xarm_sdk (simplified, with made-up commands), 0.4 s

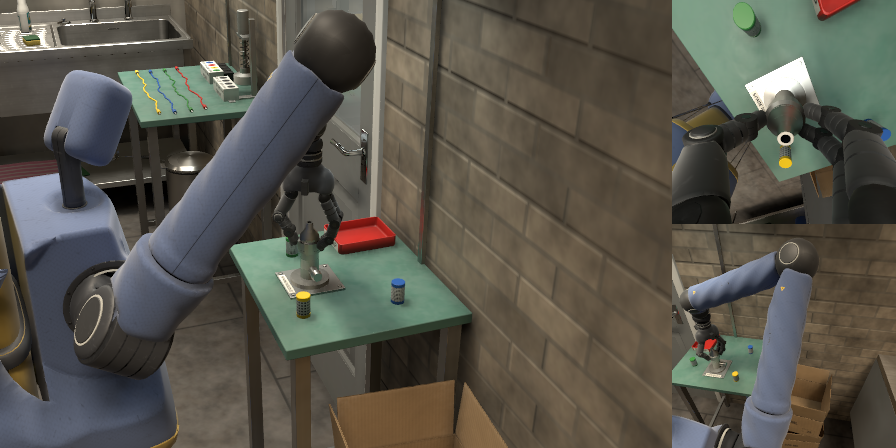R 540 66 994, -1 -1 -100, 82 -57 0, 41, tips 0 -32 175, 15 33 177, -15 30 177. Camera -115 -1371 1789, 40 81 -43, 90 -44 1
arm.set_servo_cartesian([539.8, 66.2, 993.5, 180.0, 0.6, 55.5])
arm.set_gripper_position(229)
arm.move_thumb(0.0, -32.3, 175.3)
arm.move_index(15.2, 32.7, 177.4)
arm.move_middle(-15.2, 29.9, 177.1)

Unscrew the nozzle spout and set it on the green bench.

arm.set_servo_cartesian([542.2, 67.1, 993.6, 180.1, 0.6, 92.5])
arm.set_gripper_position(146)
arm.move_thumb(0.0, 7.9, 157.8)
arm.move_index(15.2, 0.2, 166.2)
arm.move_middle(-15.2, 0.7, 166.2)
